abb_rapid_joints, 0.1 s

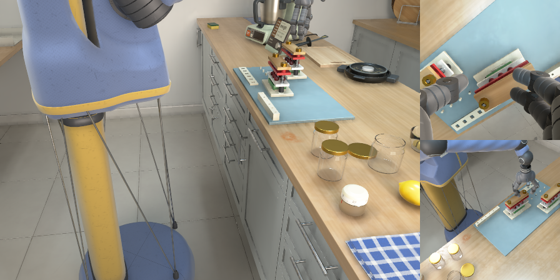R joints 126 17 -125 98 -62 30 -45, 790 -42 1181, 1 -1 -100, -84 -55 0, 60, tips 0 -42 176, 15 41 178, -15 41 178. Torso joints 777. Base. Camera -206 -1273 1518, 37 79 -48, 91 -42 0
MoveAbsJ [125.7,16.5,-125.5,97.8,-62.2,29.9,-45.3], vmax, fine, tool0;
g_MoveTo 60.3;
Set_thumb [0.0,-42.1,176.5];
Set_index [15.2,40.6,177.9];
Set_middle [-15.2,40.8,178.2];
Set_torso [777.0];
Set_base [0.0,0.0,0.0];

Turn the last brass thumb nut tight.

Stop;
